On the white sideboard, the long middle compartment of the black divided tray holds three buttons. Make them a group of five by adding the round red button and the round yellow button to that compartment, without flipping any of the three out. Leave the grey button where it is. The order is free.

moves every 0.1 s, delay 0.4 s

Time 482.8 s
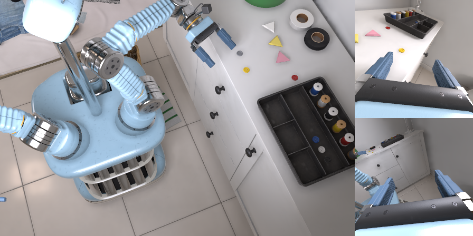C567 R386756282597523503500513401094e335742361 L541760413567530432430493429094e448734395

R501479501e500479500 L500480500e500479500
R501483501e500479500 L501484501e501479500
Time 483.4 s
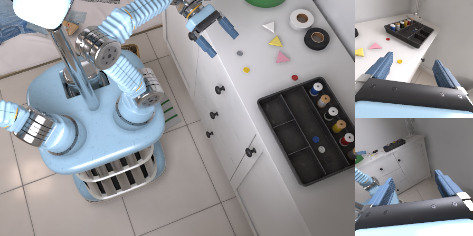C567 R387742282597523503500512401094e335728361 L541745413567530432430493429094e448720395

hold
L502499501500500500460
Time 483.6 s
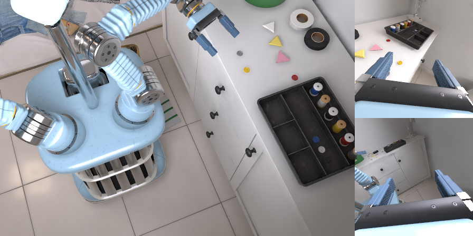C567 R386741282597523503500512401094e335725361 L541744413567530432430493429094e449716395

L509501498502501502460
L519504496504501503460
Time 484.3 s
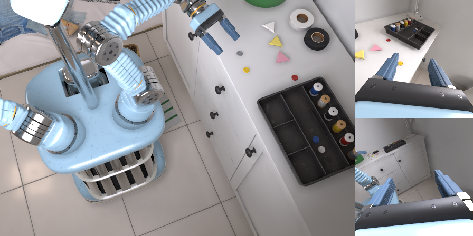C567 R386741282597523503500512401094e335725360 L545745412565534432430493429063e451716396

L537507492514503510500e535498504
L536507492515503510500e536499504
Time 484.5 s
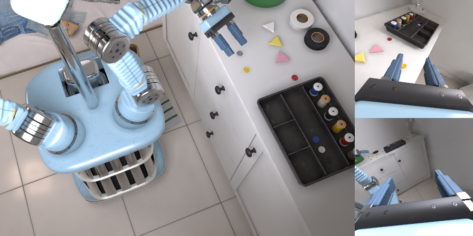C567 R386741282597523503500512401094e335725360 L553747410561544434429495430043e457714397

L536507492515503510500e537501508
L536507491514504510500
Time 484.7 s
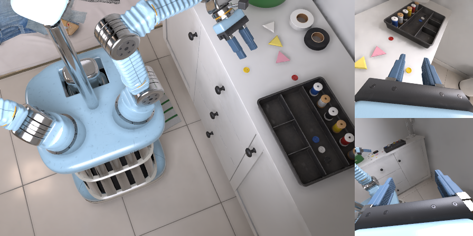C567 R387741282597523503500512401094e335725360 L562749407555555437426496432040e464713399

L537508491514504510500
L536508492513503509500
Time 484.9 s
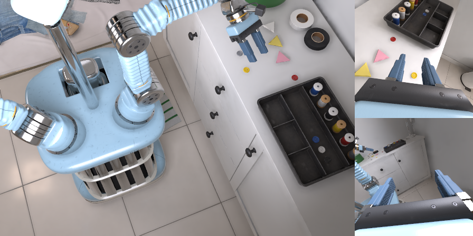C567 R387741282597523503500512401094e335725360 L569751405548565442425497434040e472712400

L534508492512503508500
L531507493509503506500
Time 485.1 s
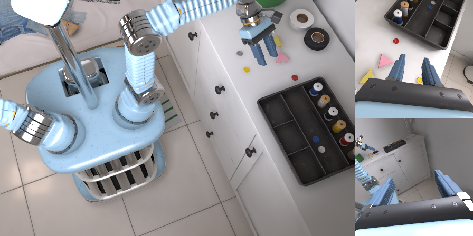C567 R387741282597523503500512401094e335725360 L577753404542575449423499436040e480712402

L528506494508502505500
L521505496506501503500
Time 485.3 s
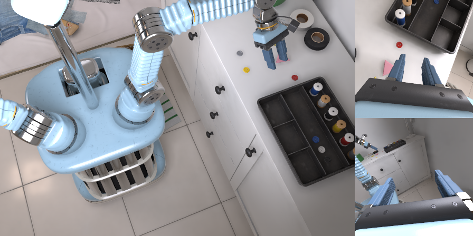C567 R387741282597523503500513401094e335725360 L585755401534583455421499439040e489714405

L514503497503501502500
L506501499
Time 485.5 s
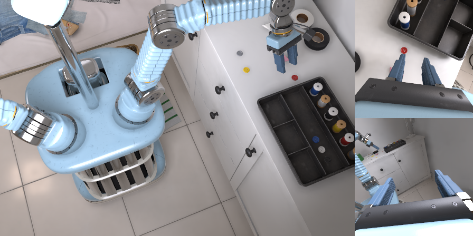C567 R387741282597523503500513401094e335725360 L592757400527589463420499440040e498716410

L502499500
hold
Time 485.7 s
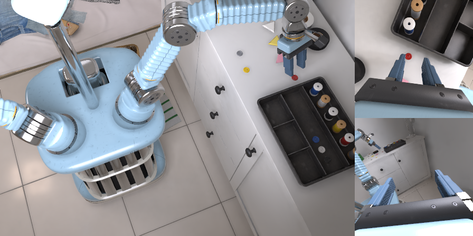C567 R387741282597523503500512401094e335725360 L598758398523592467419499442040e507719415

hold
hold
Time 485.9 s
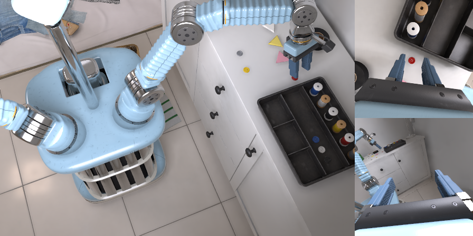C567 R387741282597523503500513401094e335725360 L602759397521593470418500443040e512722417

hold
L499498501
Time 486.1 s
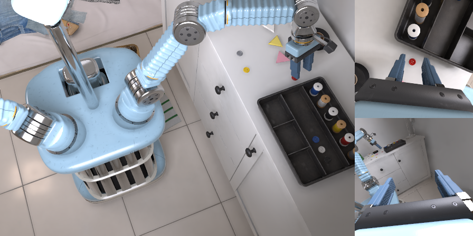C567 R387741282597523503500513401094e335725360 L602760397520593470418499443040e512722417

L499497501
hold
L499498501
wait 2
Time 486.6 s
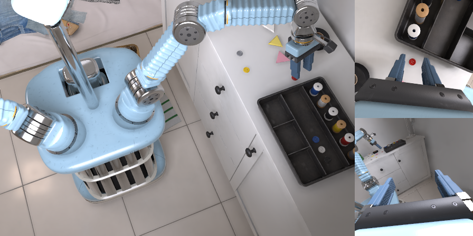C567 R387741282597523503500512401094e335725360 L602759397521593470418500443040e512722417

L499506500
L499514500501500500500
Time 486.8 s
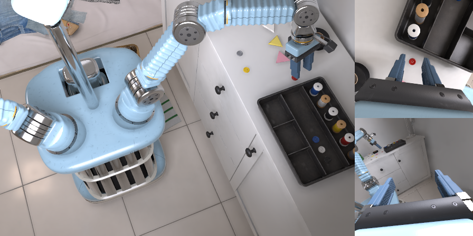C567 R387741282597523503500512401094e335725360 L602759397521593470418500443040e512722417

L499517500
L500516500
L500513501
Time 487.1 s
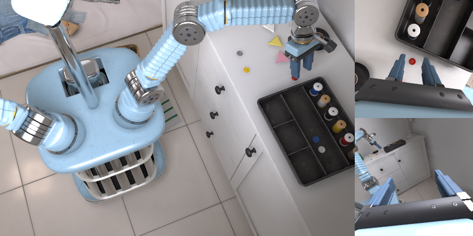C567 R387741282597523503500512401094e335725360 L602759397521593470418500443040e512722417

L499509501
L499505501
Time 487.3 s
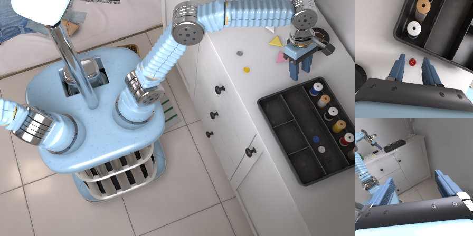C567 R387741282597523503500512401094e335725360 L602763397521593471418500443040e511722417

L500503501
hold
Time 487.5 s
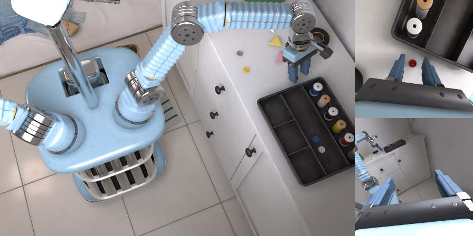C567 R387741282597523503500512401094e335725360 L602767397521593471418500443040e511721416

hold
L499499501500500500460
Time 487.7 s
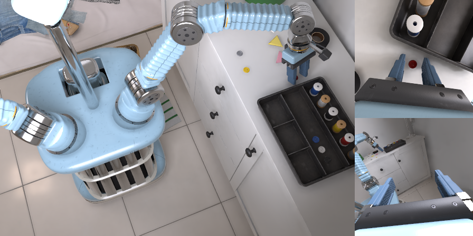C567 R387741282597523503500512401094e335725360 L602769397521593471418500443040e510721416

hold
hold
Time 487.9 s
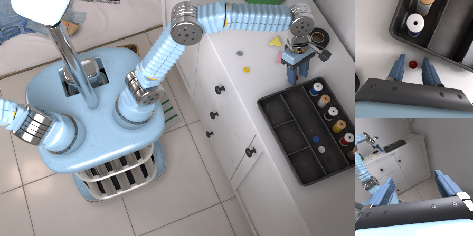C567 R387741282597523503500512401094e335725360 L602770397521593471418500443040e510721416

hold
L499497500
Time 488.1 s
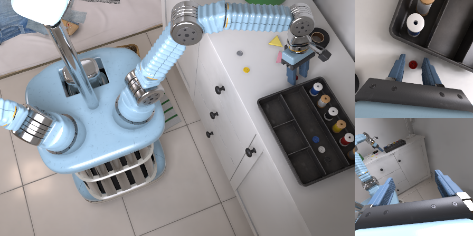C567 R387741282597523503500512401094e335725360 L602770397521593471418500443040e510721416

L499494500
L500490500
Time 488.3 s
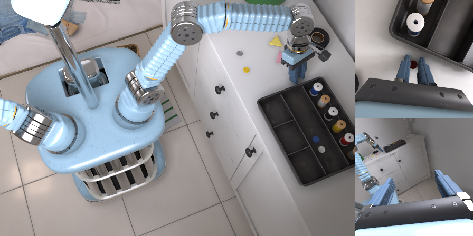C567 R387741282597523503500512401094e335725360 L602770397521593471418500443021e510721416

L500482501
L500475501
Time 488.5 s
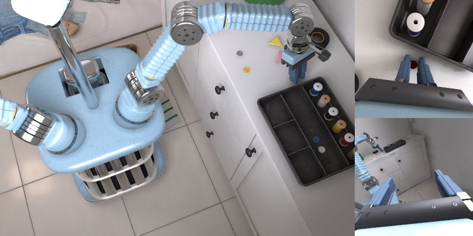C567 R387741282597523503500512401094e335725360 L602770397521593471418500443020e510721416

L499473501
L499476500
